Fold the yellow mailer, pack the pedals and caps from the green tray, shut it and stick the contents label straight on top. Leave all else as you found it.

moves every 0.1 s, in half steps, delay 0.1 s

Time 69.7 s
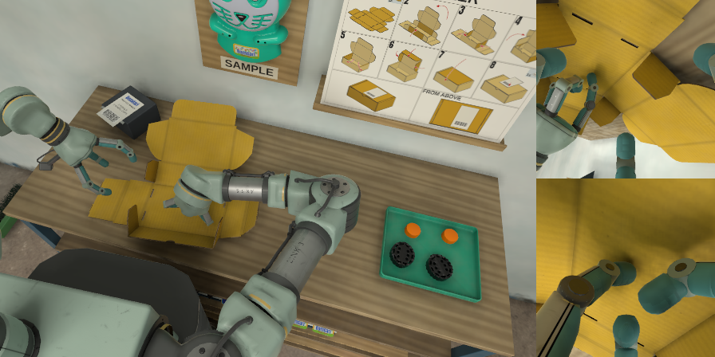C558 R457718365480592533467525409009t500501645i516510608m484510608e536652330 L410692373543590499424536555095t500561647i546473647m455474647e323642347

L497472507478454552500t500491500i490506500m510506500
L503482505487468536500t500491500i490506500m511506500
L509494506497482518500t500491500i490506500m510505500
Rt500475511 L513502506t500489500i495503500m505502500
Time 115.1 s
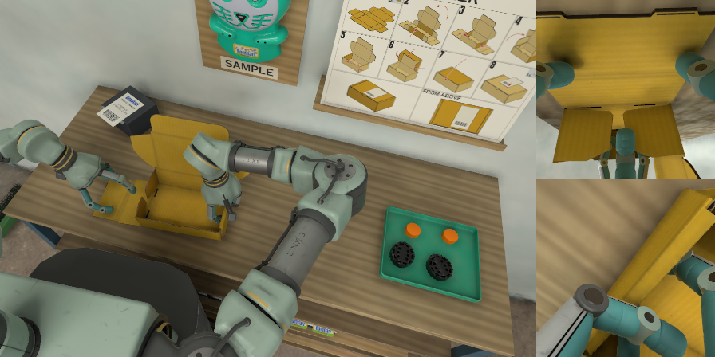C558 R482713358513599499402513513043t500532595i521518649m477517648e538640331 L408715371555583496472523593082t500550647i538470647m458476646e316658338

R517536494499502506500 Lt500494501i535516496
R515540493 Li535516496
R515542493 Lt500494501i536516496
R515542493 Li536517495
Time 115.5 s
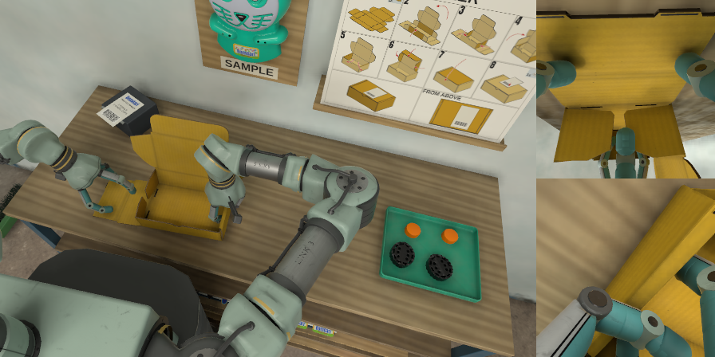C558 R482713358505600500401505513042t500533590i520517649m478515648e542642328 L408715370555584495472524593081t500550647i538472646m458476646e316658338

R515542493 Lt500493500i537517495
hold
hold
Lt500493500
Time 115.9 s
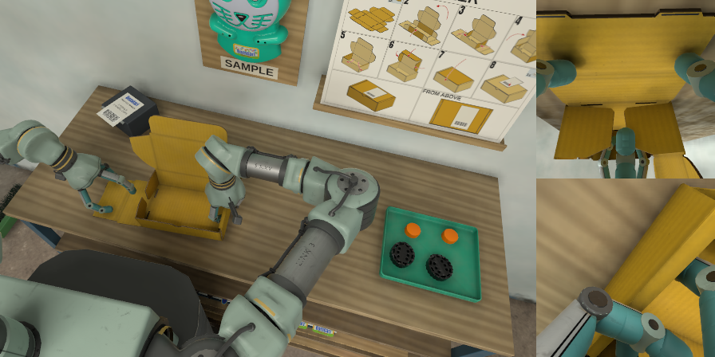C558 R482714358504600501401504513040t500533587i519516648m478515647e542643328 L408715370554584495471524593080t500549647i539472646m458476646e317658338

R515542493 Lt500493501i538516496
hold
Lt500494501
hold
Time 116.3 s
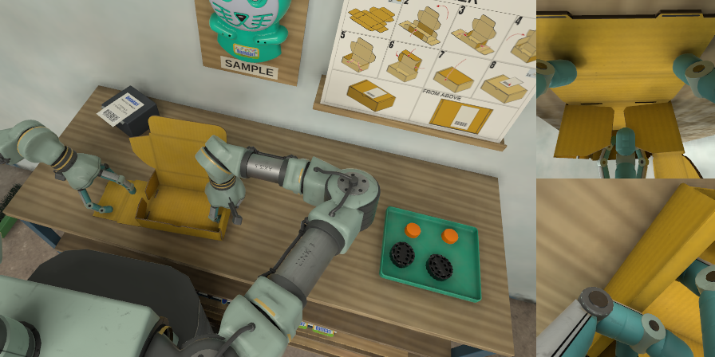C558 R482714358504600501401504513040t500533588i519516648m478515647e542643328 L408715370554584495471524593079t500548647i538472646m458476646e317658338

hold
R516534492 L491546482i539515495
R519528493 L489544483
R521522492492504495500
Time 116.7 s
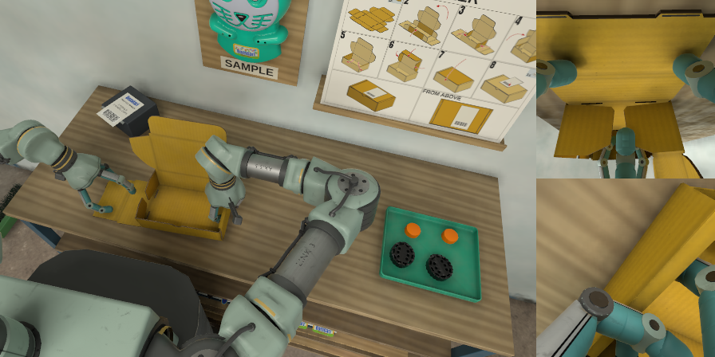C558 R482714358504600501401504513040t500533587i519516648m478515647e542643328 L408715370554584495471524593079t500548647i538472646m458476646e316658338

R521516492 L488544484i540515495
R524510492495504496500 Lt500496500
R524504492496502498500
R525498491 Lt500499501i540514495
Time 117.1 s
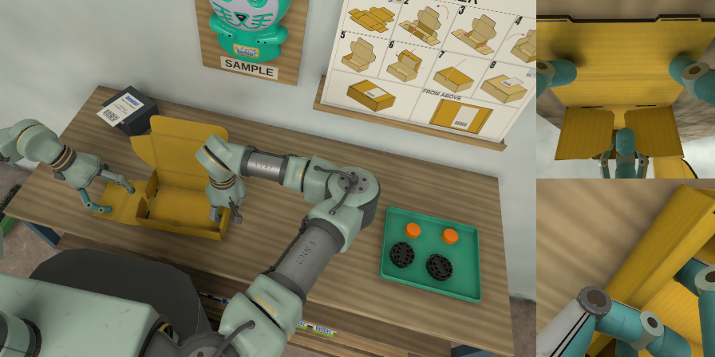C558 R482713358504600500401504513040t500533592i519516648m478515648e542643328 L407715371555584494471526592077t500544646i538472646m458476646e316658338

R525492491 L491542482t500501501
R525490491 Lt500502501i541514494
R523490495 Lt500504501
R521492496 Lt500505501
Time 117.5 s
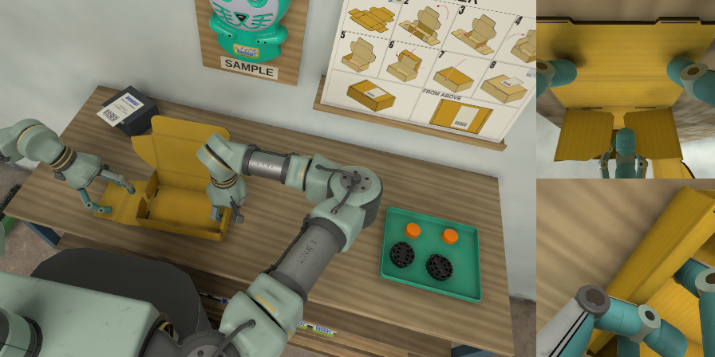C558 R483712357505600499401505513041t500531597i518519649m478517648e543641327 L408715370555583493472526592076t500543646i539472646m458476646e316658338

Lt500506501i541514494
Lt500507501i541514494
Lt500508501
Lt500509501i542513494
Lt500509502i542513494
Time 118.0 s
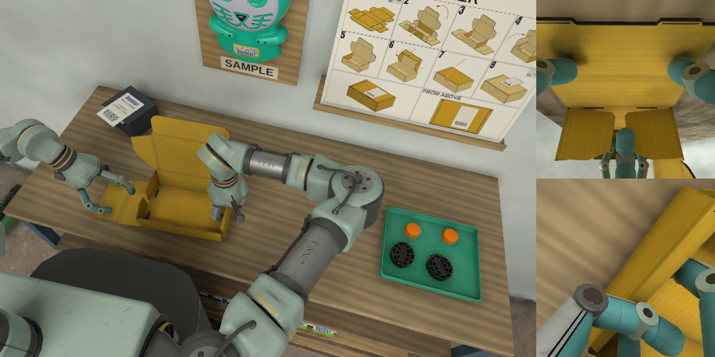C558 R484711357505600499401505513041t500531598i518519649m479517648e543641327 L408715370555583492472527592077t500544646i539474646m458476646e316658338

R518504498499504498500 Lt500510502
R518512498 Lt500511501
R518518498498504497500 Lt500512501
R516522499 Lt500513501i543512493
R516526499
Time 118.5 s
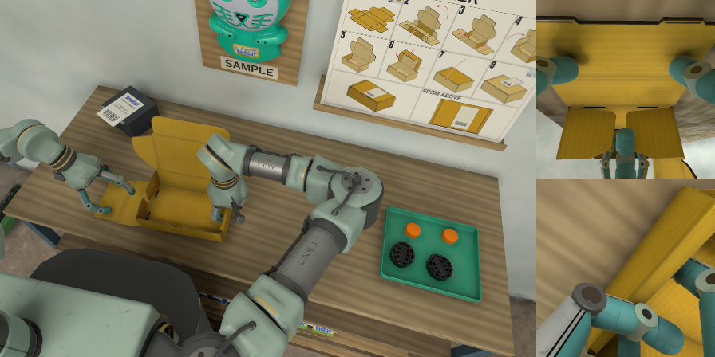C558 R484712357505600499401505513040t500531598i518519648m479517648e543642327 L408715369555583492472527592077t500545646i539475646m458476646e316658338

R516532499498504497500 Lt500512501
R513540499 Lt500512501
R513544499 Lt500512501
R511544498 Lt500512501i543509493
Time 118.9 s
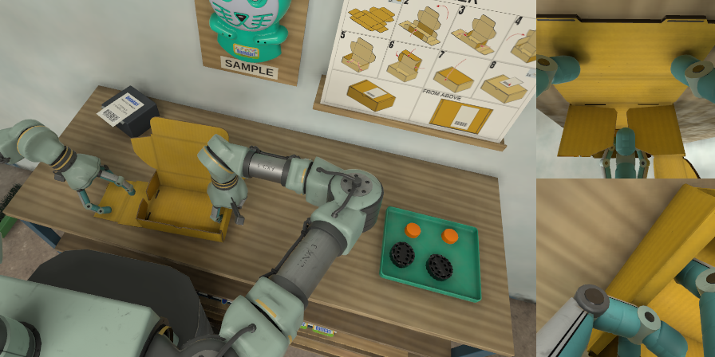C558 R483713357504600500401504514039t500531593i518518648m480517647e543642327 L408715369554584492472527592078t500546646i540476646m458476646e317658338

R512544497 Lt500512501
Li544508493
Lt500512501i544508493
hold
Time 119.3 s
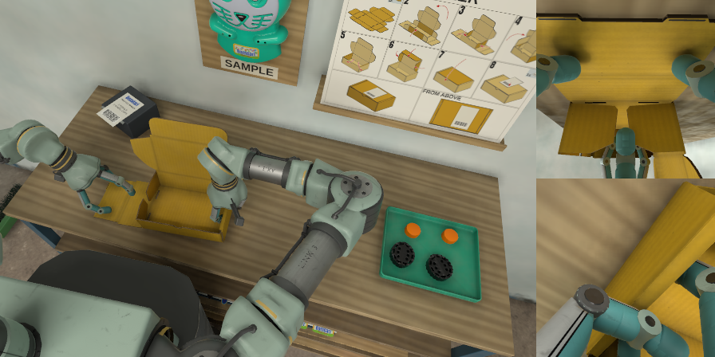C558 R483714357503600502401503514038t500531590i517518648m481516646e543643327 L408715369554584493471527592078t500547646i540477646m458476646e316658338

hold
R512542497
R511542498 Li545507492
hold
R511542498
Lt500512501
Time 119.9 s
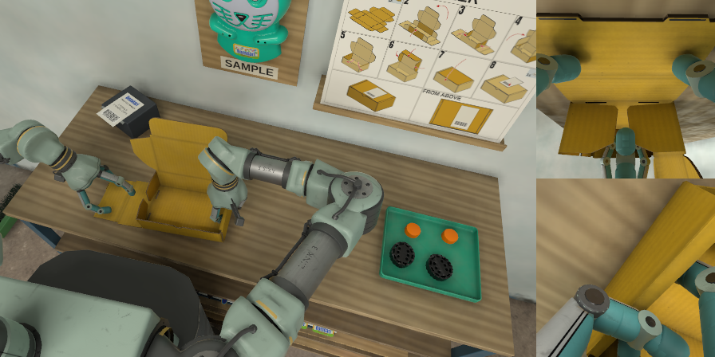C558 R483714358503600502401503514038t500532590i517517648m481516646e543644327 L408715369554584493472527592078t500548646i540477646m458476646e316658338

hold
hold
R508536497492502495500 L492546495t500515500i547503491m496498500
R503530498493502497500 L497542495t500525499i554497487m489494500
R502526499493502497500 L498522494t500537497i561491482m482490500
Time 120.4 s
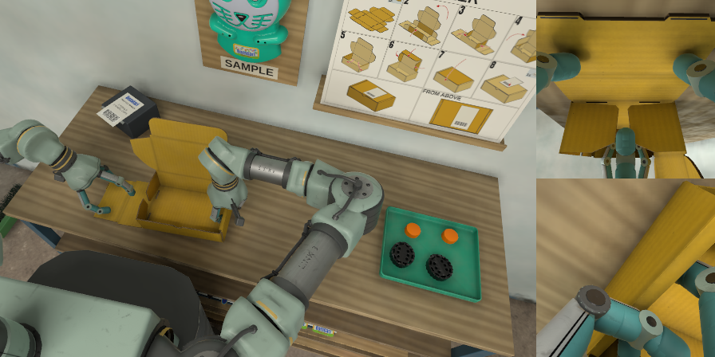C558 R483714358503600502401503514038t500532590i517517648m481516646e543644327 L408715369554584492472527592080t500548646i541478646m458476646e317658338

R500524500493502497500 L497502495496500500500t500550492i567484477m478487500
R502524499 L495492496496500493500t500547489i566481473m477486498
L498490494497502483500t500523489i559476462m478487493
L505474497500500474500t500502497i512485487
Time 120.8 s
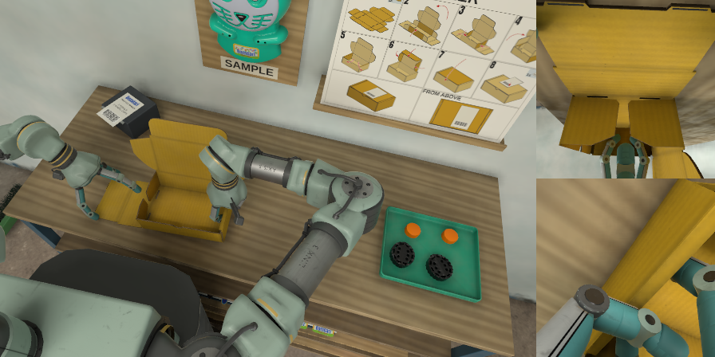C558 R482714358501600500401501514035t500531591i517514648m482512646e543644327 L407714368552584490470530591142t500594641i594468635m434462647e317657339

L507466496499500472500t500495501i480496513
L510464496497500473500t500494503i472499521
L511468498497500473500i477500515
L513472499497500476500t500497502i487500507
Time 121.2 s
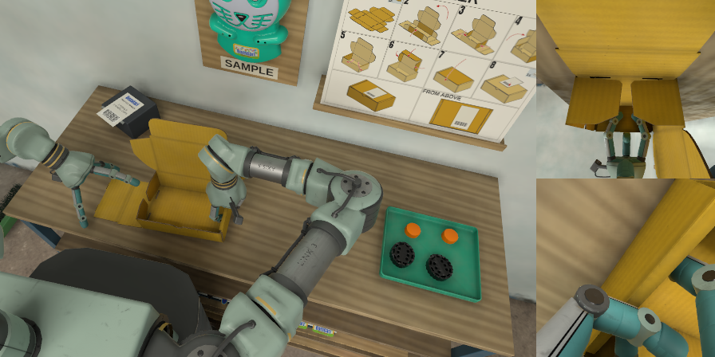C558 R482714358502600500401502514034t500531593i517513648m482511646e543644327 L409708368567574489476535591142t500595639i589454636m420454640e312658334

L515478498496500479500i494500503
L519484497497500481500
L522490498498500482500
L526496496498500485500
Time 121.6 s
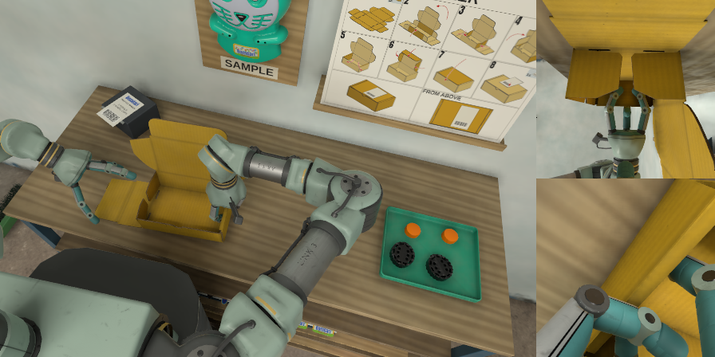C558 R482714358502600500401502514033t500531592i517513648m482512647e543644327 L411704368576564488481540590142t500593640i581453640m420454640e312660332

L528496496498500485500
L527496495498500485500
L528496496498500485500
L527496495498500485500
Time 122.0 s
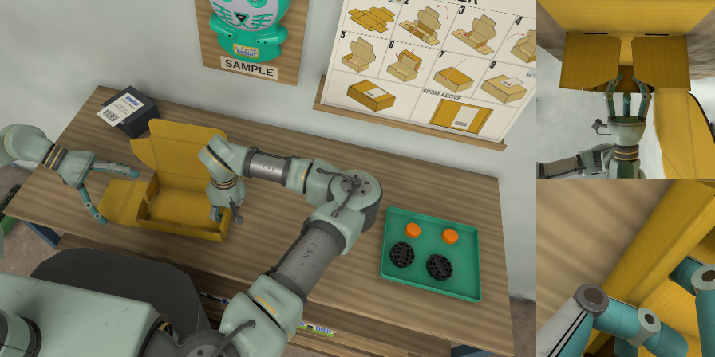C558 R482714358502600500401502514033t500531593i517513648m482511646e543644327 L416704367581557487485542589142t500592640i581453640m420454640e313664332

L528494496498500485500
L524496497499500487500
L519496497498500489500
L512498497
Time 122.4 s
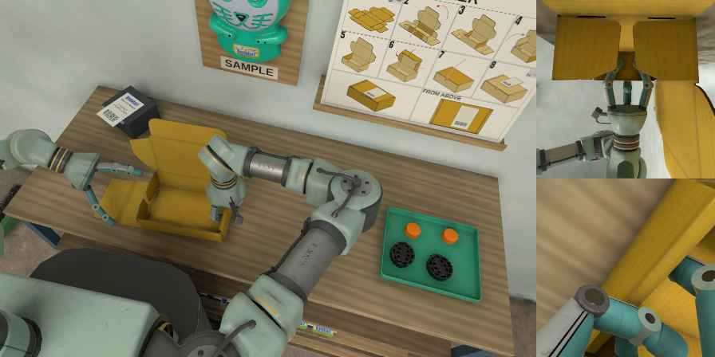C558 R482714358502600500401502514033t500531592i517513648m482512647e543644327 L420703366585550486488545589142t500592640i581453640m420454640e314666332

hold
hold
hold
L533498496499500487500
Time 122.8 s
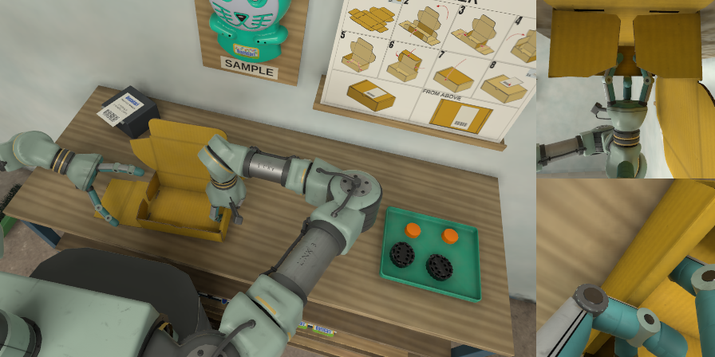C558 R482714358502600500401502514033t500531593i517513648m482511646e543644327 L421703366587548486490545589142t500592640i581453640m420454640e315668332

L563496491497500473500
L582496488496500464500
L578494489496500467500
L551496491498500478500
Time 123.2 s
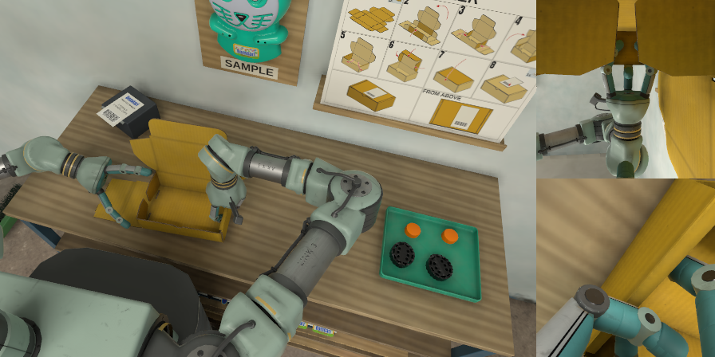C558 R482714358502600500401502514034t500531592i517513648m482512647e543644327 L429702365592536485496547588142t500592640i581453640m420454640e319674332

L527496495
hold
hold
Li498501501
